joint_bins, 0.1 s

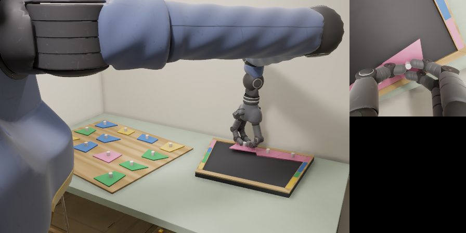R joints 89 65 -106 82 -71 3 71, 759 -646 38, 3 3 -100, 80 59 4, 1, tips 0 -14 159, 15 14 161, -15 4 158. Torso joints 754. Base. Camera -516 -470 600, 94 8 -33, 8 -100 0

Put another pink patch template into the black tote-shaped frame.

127 126 128 125 127 131 125 0 128 128 128 128 128 128 128 128 128 128 128 128 128
